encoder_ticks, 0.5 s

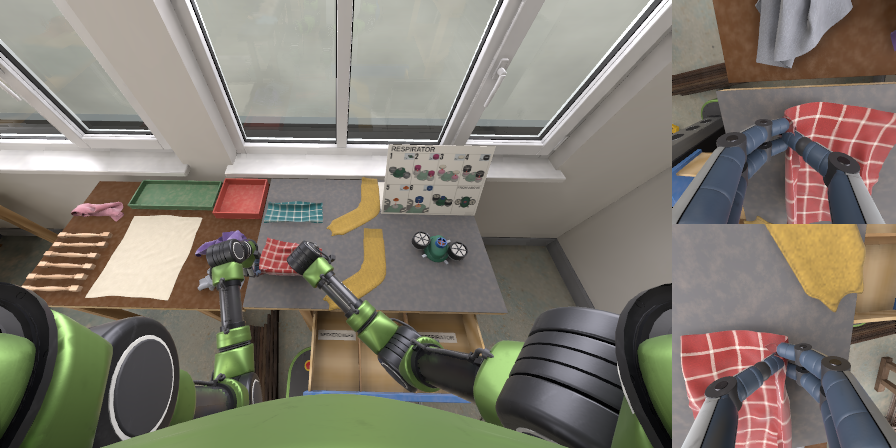R joints -46 7 91 -24 -75 -133, 424 87 814, -11 -1 -99, -99 -1 11, 0, tips 0 -8 143, 12 1 145, -12 2 146. L joints 15 -10 112 14 -71 155, 429 294 826, -11 2 -99, 98 -16 -11, 0, tips 0 7 144, 12 -3 146, -12 -2 146. Torso joints 659. Base. Head 0 57. Camera 102 1 1651, 54 0 -84, 0 -100 0
1525,2130,3082,1773,1198,532,0,0,-8,143,12,1,145,-12,2,146,2216,1930,3322,2207,1243,3809,0,0,7,144,12,-3,146,-12,-2,146,659,0,0,2048,2049,2699

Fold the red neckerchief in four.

1500,2102,3080,1773,1208,565,0,0,14,131,12,-14,136,-12,-17,135,2236,1874,3313,2216,1288,3774,0,0,-18,129,12,16,135,-12,17,135,659,0,0,2048,2049,2699
